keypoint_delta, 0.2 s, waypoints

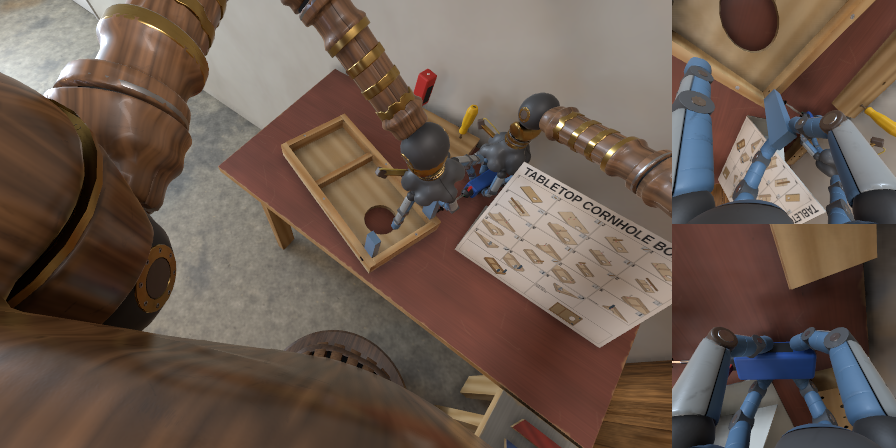R 461 833 566, -2 100 1, 97 2 -23, 49, tips 0 -34 176, 31 -6 175, -6 35 176, -38 4 178. L 251 694 429, 35 91 22, -54 0 84, 28, tips 0 23 177, 128 0 172, 0 -24 177, -130 0 170. Base. Camera 876, 0 90 44, 100 0 0

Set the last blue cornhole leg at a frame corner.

R499499500515500497487499504t497522489i474525484m523466478r535477479 L509499505491506481476507505t500476485i501500500m500535477r499500500 B500500500
